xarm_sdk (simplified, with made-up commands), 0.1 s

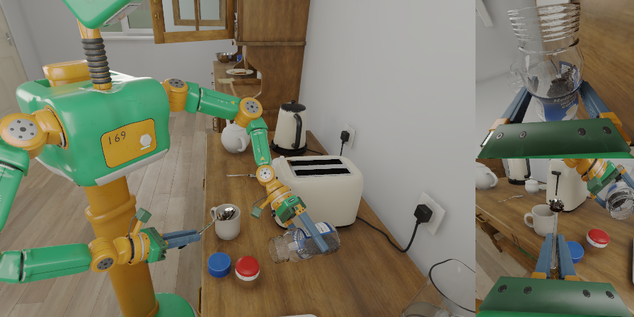R 264 52 880, 19 92 -35, 98 -20 0, 10. L 537 207 890, 84 -24 -48, -42 26 -87, 73. Camera 692 -283 1419, -56 67 -49, 77 64 1
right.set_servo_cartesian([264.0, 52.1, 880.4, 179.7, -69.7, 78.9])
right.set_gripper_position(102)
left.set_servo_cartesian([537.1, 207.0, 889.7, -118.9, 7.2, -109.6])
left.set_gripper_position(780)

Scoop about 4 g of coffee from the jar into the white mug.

right.set_servo_cartesian([253.6, 73.5, 882.9, 179.9, -69.6, 83.7])
right.set_gripper_position(2)
left.set_servo_cartesian([536.6, 207.2, 890.8, -118.9, 7.1, -109.6])
left.set_gripper_position(677)
